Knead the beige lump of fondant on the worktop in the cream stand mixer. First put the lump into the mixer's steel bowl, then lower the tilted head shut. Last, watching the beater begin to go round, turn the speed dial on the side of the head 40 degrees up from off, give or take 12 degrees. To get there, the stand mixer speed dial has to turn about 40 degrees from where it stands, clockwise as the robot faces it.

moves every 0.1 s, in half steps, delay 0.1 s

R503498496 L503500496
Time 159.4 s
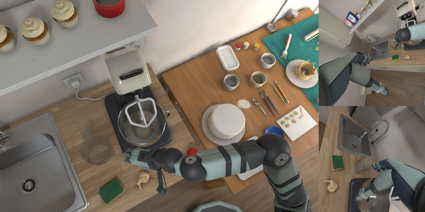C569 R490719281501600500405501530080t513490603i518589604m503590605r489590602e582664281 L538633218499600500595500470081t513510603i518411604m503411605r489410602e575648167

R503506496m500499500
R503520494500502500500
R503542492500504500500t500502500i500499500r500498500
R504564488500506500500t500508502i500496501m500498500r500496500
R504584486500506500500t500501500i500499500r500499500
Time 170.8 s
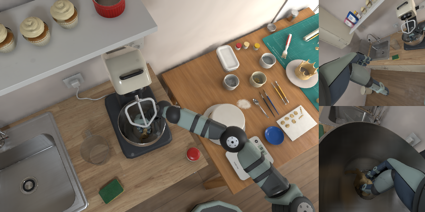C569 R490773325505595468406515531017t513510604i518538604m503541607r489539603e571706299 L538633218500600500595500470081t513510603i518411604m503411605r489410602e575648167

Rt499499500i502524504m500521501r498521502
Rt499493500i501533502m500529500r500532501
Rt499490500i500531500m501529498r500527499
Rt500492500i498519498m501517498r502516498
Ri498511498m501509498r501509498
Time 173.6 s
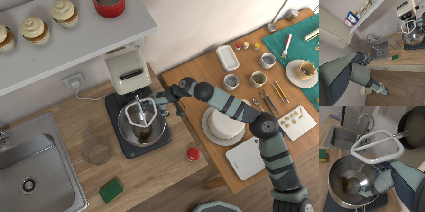C569 R502733334484593468404493527062t513502605i518577605m503577605r490577602e592692307 L538633218500600500595500470081t513510603i518411604m503411605r489410602e575648167

R483416418504506501500t500505500i500497500
R479416416506506501500t500501500i500499500
R473404405505500505500t500504500i503500500m500499500r500499500
R463396389507498505500t500499500i505509500
R452398379510496504500i504507500m503507501
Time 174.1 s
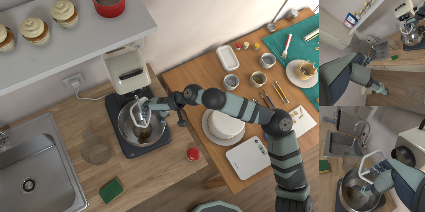C569 R499713318480593471406490534053t513505605i516571605m501570605r489575602e596681304 L540633221499600499595501470081t513510603i518411604m503411605r489410602e575648167

R465418401508504501500t500499500i501502500m501502500
R483418428506506503500
R498416447504508503500t500501500i500499500m500499500r500499500e477458452
R500412447506510503500
R492412436508510503500i500499500m500499500
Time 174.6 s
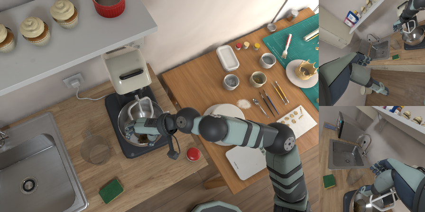C569 R491691295478595478408487537057t513504605i518574605m503574605r490575602e590668291 L538633218500600500595500470081t513510603i518411604m503411605r489410602e575648167

R482408424508510503500t500504500i500498500r500499500
R474408419510512502500t500508500i500496500m500498500r500498500 L491500480
R477410430510514502500t500501500i500499500m500499500
R484412449510514504500t499500500r500499500
R494416473511516506500t500498500i500499500m500499500r500499500
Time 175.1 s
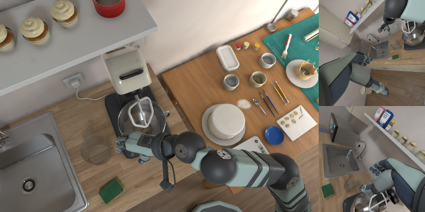C569 R486667278474596487413482546050t513509605i518571605m503572605r490573602e580657267 L537633217500600500595500470081t513510603i518411604m503411605r489410602e575648167

R500420490513520506500i500499500r500499500
R504424503515522506500t500501500m500498500
R509442534519524505500t500503500i500499500m500499500r500498500
R515464569519528505500t500509500i500496500m500498500r500497500
R520488594519528507500t500502500i500497500m500497500
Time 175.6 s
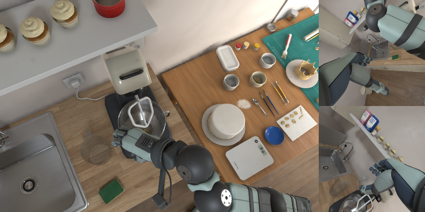C569 R485649281469595506424471558048t513509605i518571605m503571605r490571602e570659247 L538633218500600500595500470081t513510603i518411604m503411605r489410602e575648167

R522504607517526509500t500505500i500496500r500497500
R521518609515524506500t500498500i500499500m500498500
R520526606515524506500t500499500i500499500m500498500
R518532602515522504500r500499500
R517536598515522504500t500501500i500499500m500498500r500498500
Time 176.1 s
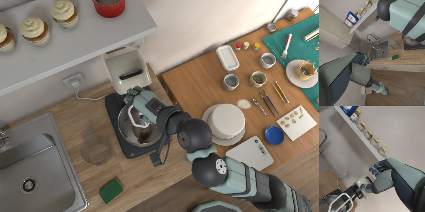C569 R490652309467590527440458568042t513512605i518567605m503567605r490568602e571659254 L538633218500600500595500470081t513510603i518411604m503411605r489410602e575648167

R515538598517524507500t500503500i500498500
R509540595519526507500t500501500i500499500
R499536581521528507500
R486532561521530507500t500500499i500499500r500499500
R475520528519528507500t500500499m500499500
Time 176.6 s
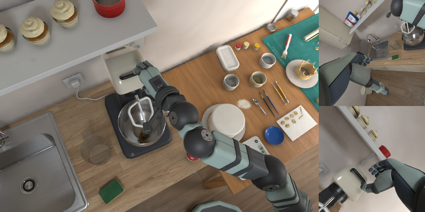C569 R492662334471583548459444572039t513514605i518566605m503566605r490566602e574660266 L538633218499600500595500470081t513510603i518411604m503411605r489410602e575648167

R469514503515524506500t500501500i500498500m500498500r500498500 L499500492
R472520498512514504500m500499500r500497500
R480530509t500507499i500496499m500498499r500496500
R494532523t500502500i500497500m500497500
R501528522t500502500i500498500m500499500
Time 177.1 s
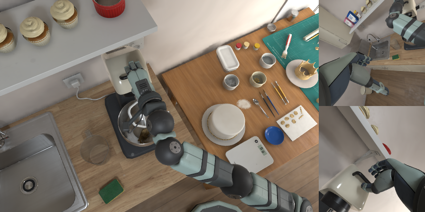C569 R484669339476577560471436571033t513517604i518562605m503564605r490562602e559675263 L537633217500600500595500470081t513510603i518411604m503411605r489410602e575648167

R502516512t501508499i500495500m500497500
Rt500501500i500499500m500498500
Rt500506499i500496499m500497499
Rt499498501i500499500m500499500r500498500
Rt500502501i500496500m500496500r500495500
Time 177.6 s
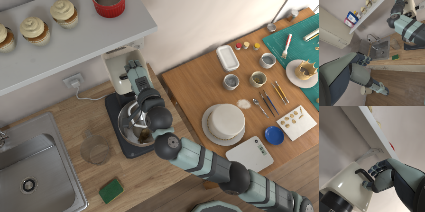C569 R484672342476577560471436571025t513522604i518558605m503560605r490561602e558677264 L538633218500600500595500470081t513510603i518411604m503411605r489410602e575648167

Rt500502501r500495500
Rt500504500i500496500m500496500r500494500
Rt500504500i500496500m500495500r500494500
Rt500504500i500496500r500494500
Rt500504500i500496500m500496500r500494500
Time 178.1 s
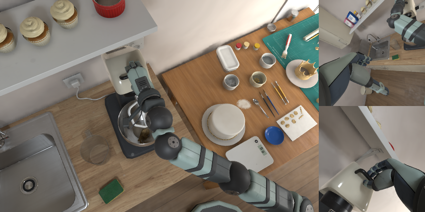C569 R484671342476577559471436571016t513525604i518553605m503555605r490553602e558677264 L538633218500600500595500470081t513510603i518411604m503411605r489410602e575648167

Rt500504500i500496500m500495500r500494500
Rt500504500i500496500r500494500
Rt500505500i500496500m500495500r500499499
Rt499500500i500495500m500495500
Ri500498500m500495500r500500499
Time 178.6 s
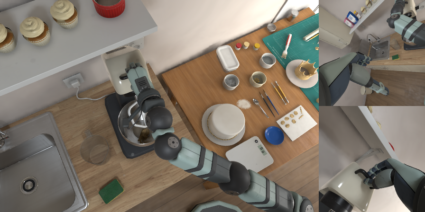C569 R484671342476577559471436571007t513529605i518548605m503549605r489549603e558677264 L538633218500600500595500470081t513510603i518411604m503411605r489410602e575648167

Rt500507498i500498499m500499499r500499499
Rt502516495i500494497m500498498r500498499
Rt503523491i499490495m500496497r500497499
Rt503522491i499489495m501495497
Rm501494497
hold
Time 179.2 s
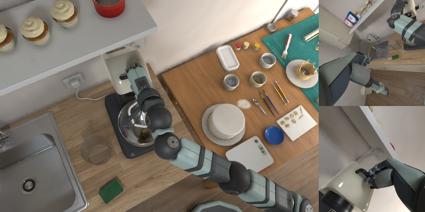C569 R484672342476577559470436571002t513531604i517546604m503547605r489549602e558677264 L538633218500600500595500470081t513510603i518411604m503411605r489410602e575648167

Rm500495498r501497499
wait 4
R508494489
hold
R508492489
hold
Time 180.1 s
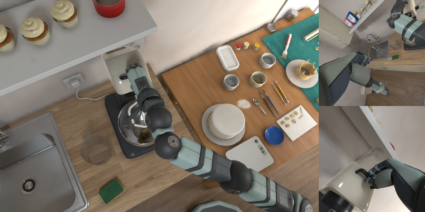C569 R484672342476577559471436571002t513531604i517546605m503547605r490548602e558676264 L538633219500600499595500470081t513510603i518411604m503411605r489410602e575648167

hold
R513502480t503525489i499488495m500494497r500496499
R517510468t505532482i499483492m500491495r500495498
R527524447t505532482i499481491r500494498
R531534434i499479490m501488494r501492497e551448498
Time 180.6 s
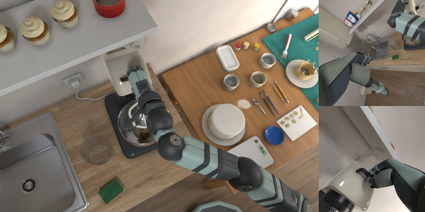C569 R485674340476577560471436571000t513535603i517547605m502548605r489550603e564670266 L537633219500600499595500470081t513510603i518411604m503411605r489410602e575647167

R534540424t504526485i499479489r501491496e541458494
R532544424r501491496
R530546426
R529550430
R529554434
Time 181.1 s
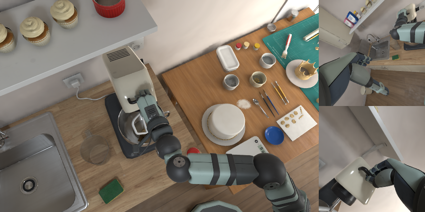C569 R491687325476577560470436571000t514537603i517545604m502545604r489549602e575660266 L537633219500600499595500470081t513510603i518411604m503411605r489410602e575648167

R526556435e496494477
R524560439500502500500e488494462
R523564443e482500461
R523566447e478504462
R520566451e473510465
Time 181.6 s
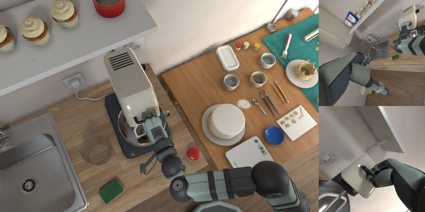C569 R495705314476576560471435571000t513538602i517545604m503544604r489548602e575658260 L537633219500600499595500470081t513510603i518411604m503411605r489410602e575648167

R517558458t503524487i499480490e473512467
R514550464e474514470
R513540470e477514476
R512534474i499478489
R510534475
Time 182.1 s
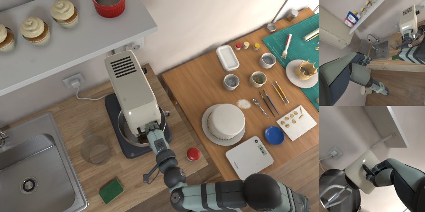C569 R497719309475576560471435570000t513540602i517546605m503543603r489548602e570660253 L537633219500600499595500470081t513510603i518411604m503411605r489410602e575648167

R510536475
R510536477i498476487r502492497
R510534477t505524484i498478490m501493497r501495498e480518487
R509526479e484514485
R507516481
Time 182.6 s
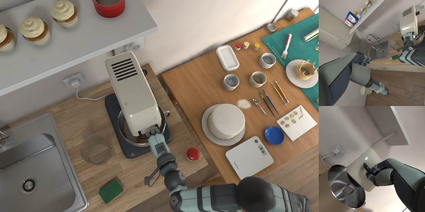C569 R498725308475576560471435570000t513543601i519548606m503543603r490548602e566663252 L538633219500600499595500470081t513510603i518411604m503411605r489410602e575648167

hold
hold
hold
hold
R504496485t503517489i497482492m501495497r501496499
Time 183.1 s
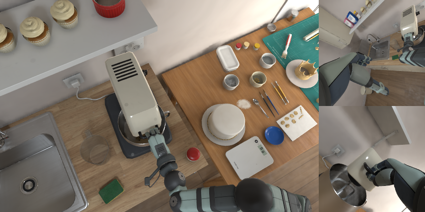C569 R498726307475576560471435571000t513544601i519548606m503543604r489548602e565663251 L538633219500600499595500470081t513510603i518411604m503411605r489410602e575648167

R504490485t501506497i499494498m501498499r500499500
R504490485t499500500i499500500m500501500r500501500
Rt499500500i497502501
Rm499501500r500501499
Rt500500499i499499499m500500499r500500499
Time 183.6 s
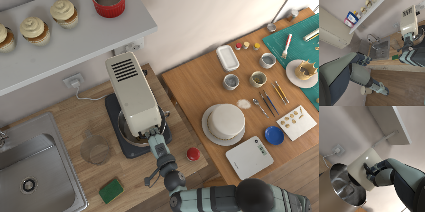C569 R498726307476577559471436571000t513541602i521552607m502546605r489551603e566663251 L537633218500600499595500470081t513510603i518411604m503411605r489410602e575648167

Rt500498500i499500499m500501499r500501499
R506490489t500500499i498498498m500499498r500498499
R509482483t500496500i499501499m500502499r500501499
R512472476t500495501i498499499m501500499r501499499
R526452464t500489502i498502499m501503499r501502499 L506500491
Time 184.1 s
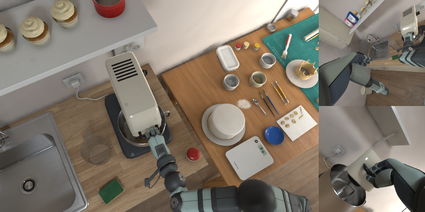C569 R498725306475577559471436571003t513537602i519553606m501552606r489556603e566662250 L537633219500600499595500470081t513510603i518411604m503411605r489410602e575648167

R545442459502500500500t500490501i498499498m502498497r501499498
R575456473501498504500t500489501i499502499m502502498r500504499e559454487
R598480507499494508500t500494501i500501500m501502500r500502500e569454499
R600496544498490514500t500494501i501505501m500506501r500505501
R588502571495484519500
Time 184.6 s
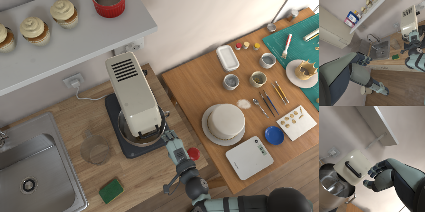C569 R515714302470575559471434569018t513524604i517555605m504554604r490558602e579652247 L538633216499600500595501470081t513510603i518411604m503411605r489410602e575648167

R562504585494478525500t500494500i500506500m500507501r500506500
R537504589495476530500t500498500i500502500m500502501r500502500
R513504583498478528500t500496500i500504500m500504500r500504500
R498502577498480526500t500493500i500506500m500506500r500506500
R491500567498482524500t500496500i500503500m500503500r500503500e580544598
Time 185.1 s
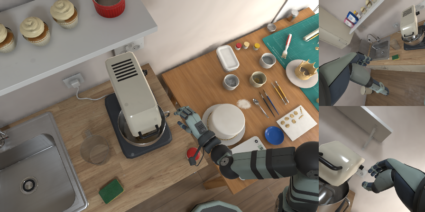C569 R525716324444568548474431567030t513519604i518561605m503561605r490563602e601650272 L538633218500600500595500470081t513510603i518411604m503411605r489410602e575648167

R489500559499484520500t500494500i500505500m500505500r500505500e548534558
R486498552501484518500t500493500i500506500m500506500r500507500e525532545
R482498550501484518500t500499500i500501500m500501500r500501500e509536546
R476502561498482524500t500497500i500502500m500502500r500502500e479542545
R472506573498478528500t500499500e449548543
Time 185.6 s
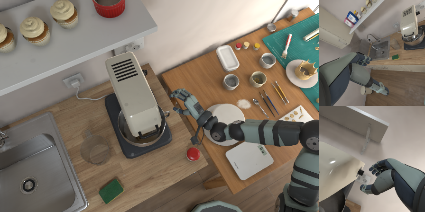C569 R521717340427557538477427565043t512511604i518567605m503567605r490570602e613660290 L538633218500600500595500470081t513510603i518411604m503411605r489410602e574648167

R467508578497474530500t500496500i500504500m500505500r500504500e445568552
R463506577497472532500m500504500r500502500
R466506574497474532500i500503500
R469506570497474532500
R472506560497476530500
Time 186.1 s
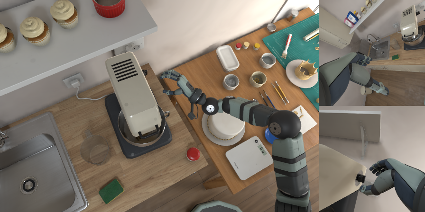C569 R511719360409536519483424562051t512508604i518571605m503572605r490573602e602679304 L538633218500600500595500470081t513510603i518411604m503411605r489410602e574648167

R478506551498480526500
R484502536499486520500
R491500521500492514500
R497498508499496508500
hold
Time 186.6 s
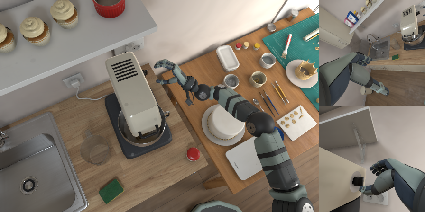C569 R506721371402519505488422562051t512508604i518572605m503572605r490573602e595702311 L538633218500600500595500470081t513510603i518411604m503411605r489410602e574648167

hold
R503496496
Ri500499500m500499500r500499500
R490500498
R478502499t500502500
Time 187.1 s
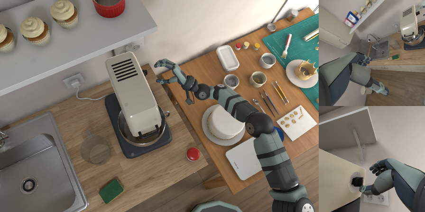C569 R506721371402519504488422562051t512508604i518571605m503571605r490572602e594704311 L538633218500600500595500470081t513510603i518411604m503411605r489410602e574648167

R466504499t500504500i500498500r500498500
R458504497500498500500t501508500i500496500m500498500r500497500
R458504497t500501500i500498500r500498500
R466504499
R482500499
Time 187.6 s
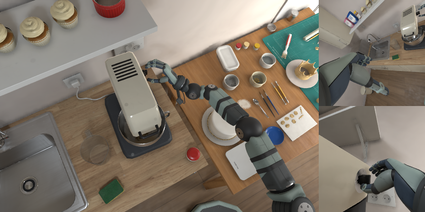C569 R496723372402519503487423562044t513512604i518568605m503569605r490570602e587710309 L538633218500600500595500470081t513510603i518411604m503411605r489410602e574648167

R494498497
hold
Rt500501500i500499500m500499500r500499500
Rt500504500i500495500m500496500r500495500
Rt500505500m500495500
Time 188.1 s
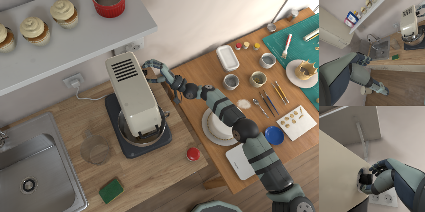C569 R494723372402519503487423562045t513511604i518568605m503569605r490569602e585713308 L538633218499600500595500470081t513510603i518411604m503411605r489410602e575648167

Rt500505500i500495500m500495500r500495500
R503496494t500504500i500495500m500495500r500495500
Rt500504500i500495500m500495500r500495500
Ri500495500m500495500r500495500
Rt500504500i500495500m500495500r500495500
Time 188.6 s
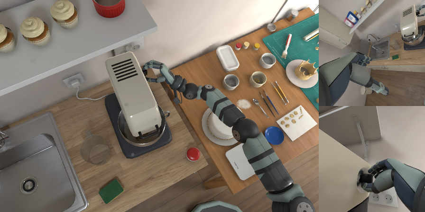C569 R494723372402519503487423562030t513517604i518560605m503561605r490561602e585713308 L538633218500600500595500470081t513510603i518411604m503411605r489410602e574648167

Ri500495500m500495500r500495500
Rt500504500i500495500m500495500r500495500
Rt500499500i500495500m500495500r500495500
Rt500502500i500499500m500499500r500495500
Rt500509498i500496498m500499499
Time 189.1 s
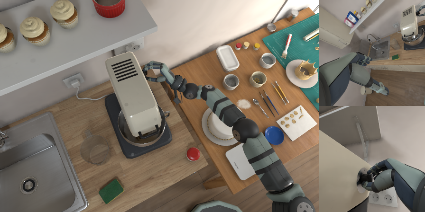C569 R494723372402518503488422562023t513519605i518555606m503555606r490554602e585713308 L538633218500600500595500470081t513510603i518411604m503411605r489410602e574648167

Rt501516496i499493497m500498498
Rt501517495i499491497m500497498
Rt501517495i499490497m500495498r500499500
Rt501515496r500498500
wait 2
R503496496498500498500
R503496496492500497500t501510497i500494498m501496499
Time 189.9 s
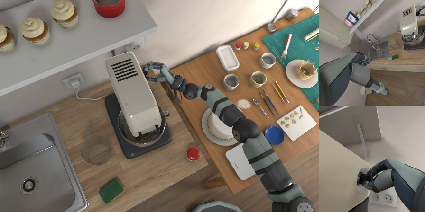C569 R494723372402519503487423562020t513522604i517554605m503555605r490549602e585713308 L538633218500600500595500470081t513510603i518411604m503411605r489410602e574648167

R501496496485500494500
R500496498479500491500t501512497i500493498
R501494496475500490500
R501496496473500490500
R501496496474500488500t502513497m500495499
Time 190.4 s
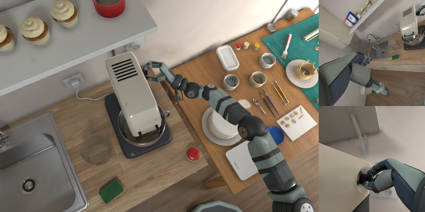C569 R494722372403526500483435574020t512521604i518554605m504556605r490549602e587705308 L538633218500600500595500470081t513510603i518411604m503411605r489410602e574648167

R501496496474498488500
R501496496472498487500t502513497i499492498
R501496496472500487500t502514497i499491498m500493498
R501496496474500488500t502515496i499489497
R501498496474500488500m500492497
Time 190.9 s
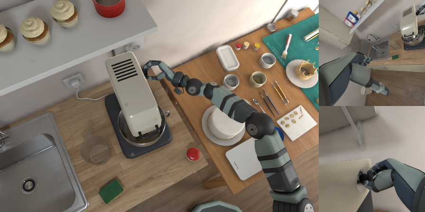C569 R494722372407535492477457588020t513523604i518555606m503556606r490549602e591696308 L538633218500600500595500470081t513510603i518411604m503411605r489410602e574648167

R501498496472500487500t501514496m501491497
R501498496472500487500
R501498496474498488500
R499500494477498490500
R499500494483498493500
